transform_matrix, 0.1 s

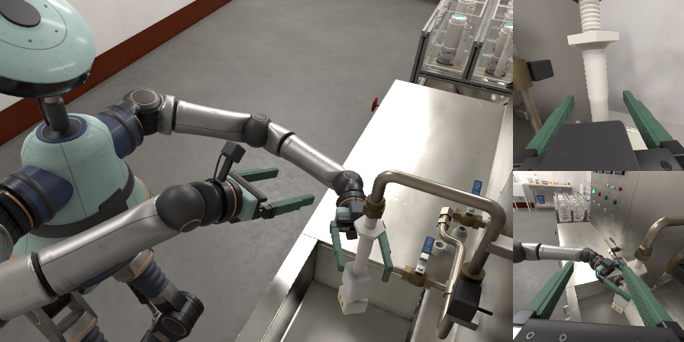R 537 49 608, 35 87 -36, 93 -38 0, 80. L 690 84 443, 46 -89 0, -89 -46 0, 80. Camera 766 -509 1150, -36 68 -65, 88 47 1
right matrix: 0.133 0.927 0.351 0.537 0.329 -0.375 0.866 0.049 0.935 0.000 -0.355 0.608; gripper: 0.080
left matrix: 0.006 -0.889 0.457 0.690 -0.001 -0.457 -0.889 0.084 1.000 0.004 -0.004 0.443; gripper: 0.080

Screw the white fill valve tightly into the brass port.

right matrix: 0.134 0.928 0.349 0.537 0.332 -0.374 0.866 0.049 0.934 0.000 -0.358 0.608
left matrix: 0.006 -0.889 0.457 0.689 -0.002 -0.457 -0.889 0.084 1.000 0.005 -0.004 0.443; gripper: 0.040
